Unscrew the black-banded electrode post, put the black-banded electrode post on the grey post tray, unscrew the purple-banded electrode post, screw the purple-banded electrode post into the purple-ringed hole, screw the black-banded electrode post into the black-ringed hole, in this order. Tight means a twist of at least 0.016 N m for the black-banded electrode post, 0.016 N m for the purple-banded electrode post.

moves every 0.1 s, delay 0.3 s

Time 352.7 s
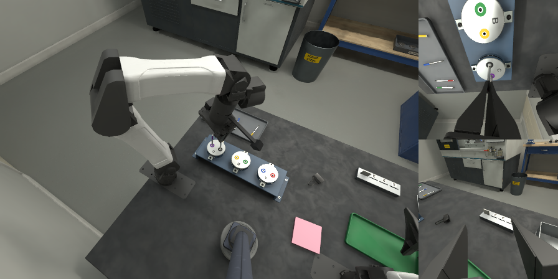C556 R637628284495528596599492508075 L510633336483596522420500439005

L500500501500524500504
L501500502500546501500
L501500502500560501500
L501500503499563501500
L502500502499565501500
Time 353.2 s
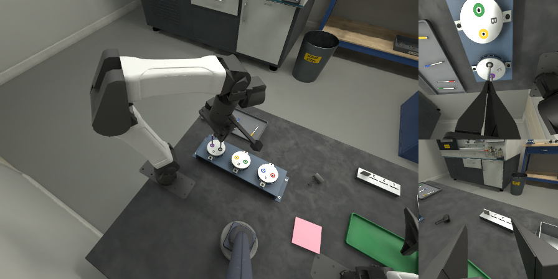C556 R637628284495528596599492508075 L510633336487596525411500455004

L503500501500565501500
L503500501500564501500
L503500501500564501500
L504499501500564500500
L504499500500565500500
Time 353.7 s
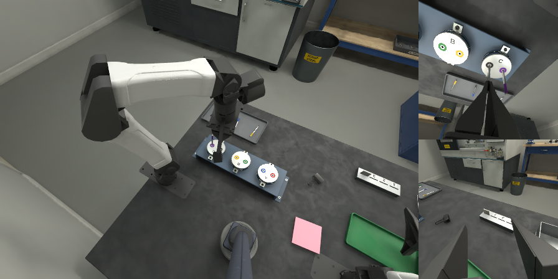C556 R637628284495528596599492508075 L511633337513596524416498554004

L504499499500565500500
L503499499500565500500
L502500498500565500500
L502500498500565500500
L501500497499565500500
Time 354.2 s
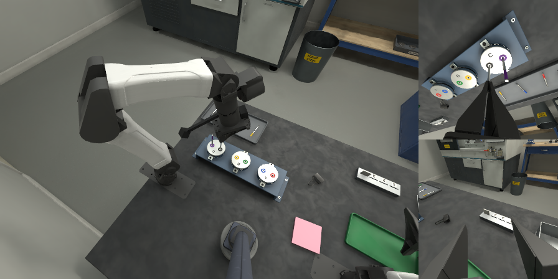C556 R637628284495528596599492508075 L512633337525597501506498600004

L500500497499565500500
L499500497499565500500
L499499497499561501500
L499499497499541501500
L500499498499519500500
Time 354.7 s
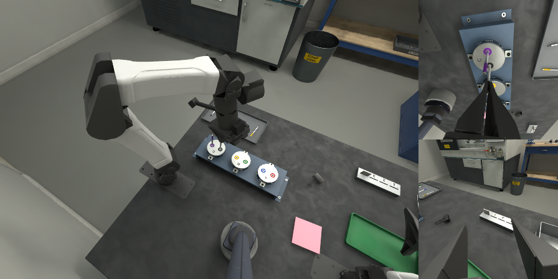C556 R637628284495528596599492508075 L512633336509597478595498532004

hold
hold
L500499499500500500510
hold
hold
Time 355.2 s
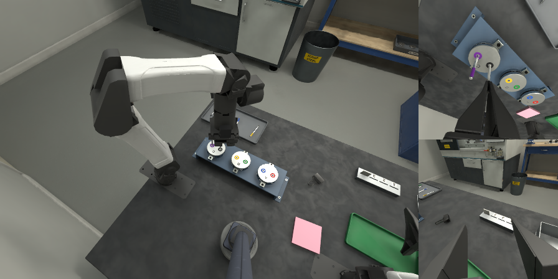C556 R637628284495528596599492508075 L511633335500597476600499496004

hold
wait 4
L500499500499496500500
L501499501500476499500
L502500500500453499500
L502500501500439498500
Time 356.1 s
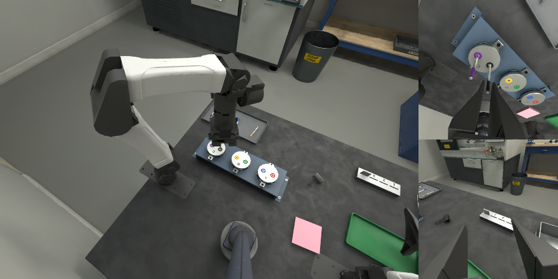C556 R637628284495528596599492508075 L511633335500597476600499497014

L502500501500436498500
L502500501500436498500
L502500501500435499500
L501500501500435498500
L500500502500435498500
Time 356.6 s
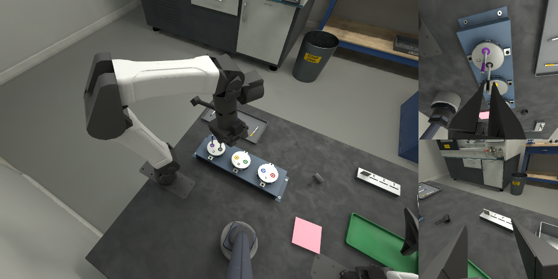C556 R637628284495528596599492508075 L512633336519597484572497570014

L499500502500435498500
L499500502500435498500
L499500502500435499500
L499500501501436499500
L498500501501436499500
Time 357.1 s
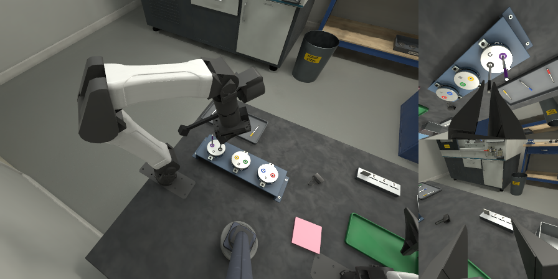C556 R637628284495528596599492508075 L511633336523596512463497593014

L497500500501435499500
L497500500501435499500
L497499500501435499500
L498500499501435499500
L499500499501440499496
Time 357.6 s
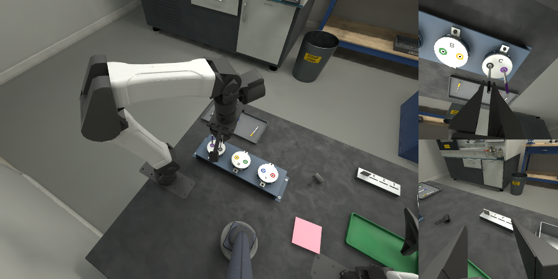C556 R637628284495528596599492508075 L511633336505596527403498525014

L499500500501459500500
L499500500501481500496
L500500500500495500500
hold
L500499499500499500497
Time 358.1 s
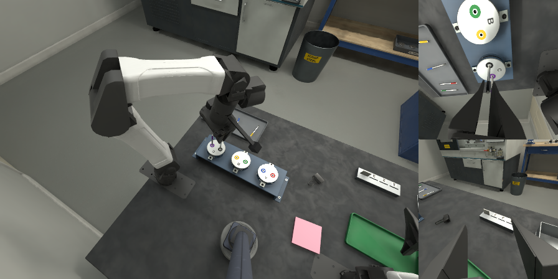C556 R637628284495528596599492508075 L510633336483596522420500440014

L500499499
L500499500500500500497
hold
hold
L500499500499504500500
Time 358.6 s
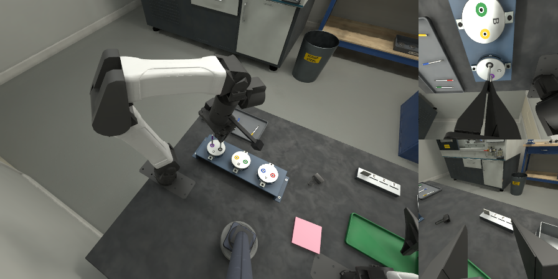C556 R637628284495528596599492508075 L510633336483596522420500439004

L500499501500524500500
L501499502500546501504
L501500503500560501500
L501500502499563501500
L502500502499565501500
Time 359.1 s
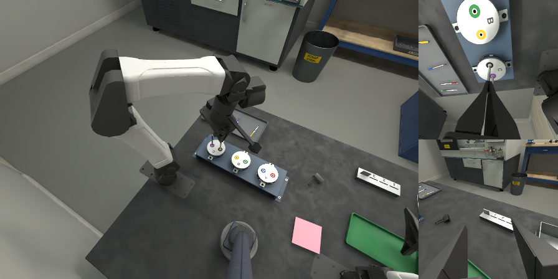C556 R637628284495528596599492508075 L510633336492596527404499473004

L503500502500565501500
L503500501500565501500
L504500501500564500500
L504500501500565500500
L504500500501565500500
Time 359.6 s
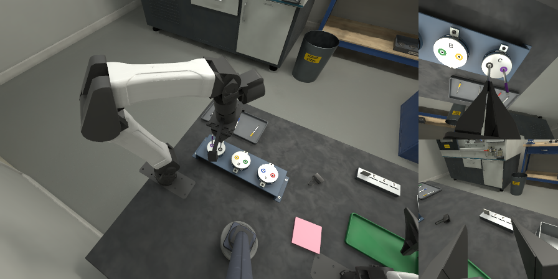C556 R637628284495528596599492508075 L511633337515596522422497563004

L504499499501564500500
L503500499500564500500
L502500499500564500500
L502500498500564500500
L501500497499565501500
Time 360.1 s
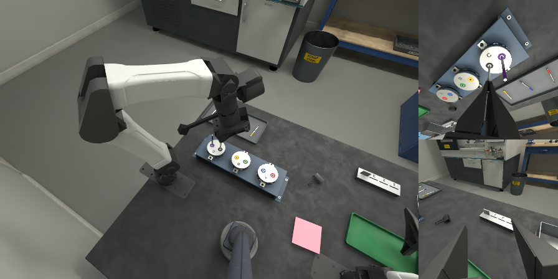C556 R637628284495528596599492508075 L512633336525597498518497598004

L500500497499565501500
L499500497499564500500
L499500497499561500504
L499499498499541501500
hold
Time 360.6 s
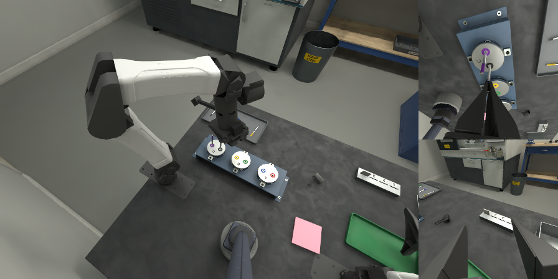C556 R637628284495528596599492508075 L512633336509597478595498532004

hold
hold
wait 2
L500499499500500499510
hold
L500500500
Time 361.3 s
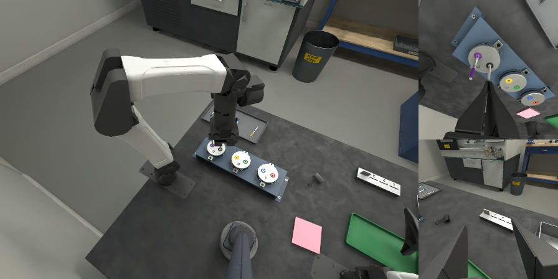C556 R637628284495528596599492508075 L511633335500597475600499497004

L500500500499500500500
L501500500499487500500
L502500500500464499500
L503500500500445499500
L502500501500438499500
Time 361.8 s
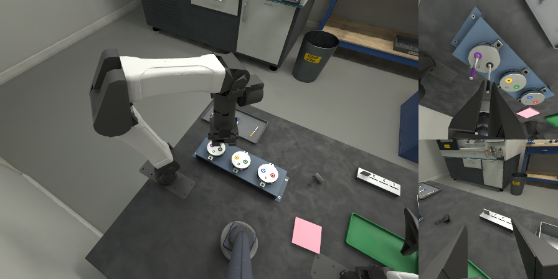C556 R637628284495528596599492508075 L511633335501597475600499501014

L502500501499436498500
L502500501500436498500
L501500501500435498500
L500500502500436498500
L500500502500436498500
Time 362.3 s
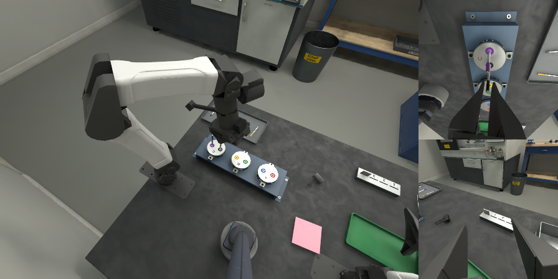C556 R637628284495528596599492508075 L512633336522597488555497584014

L500500502500436499500
L499500502500435499500
L499500501501436499500
L498499500501435499500
L498499500501435499500
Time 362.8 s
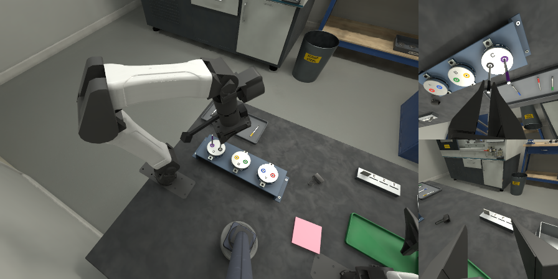C556 R637628284495528596599492508075 L511633336522597514454498589014

L497500500501436499500
L497500500501436499500
L498500500501435499500
L499500499501435499500
L499499499501448500496
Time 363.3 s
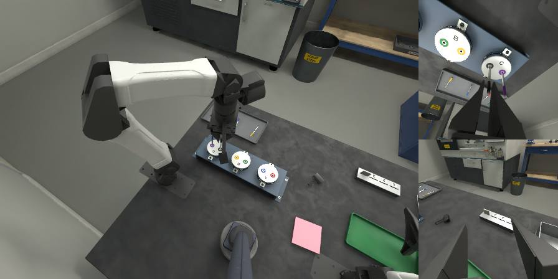C556 R637628284495528596599492508075 L510633336497596527400499493014

L498499500501472500500
L499500500500490500497
hold
L500500500500499500497
hold
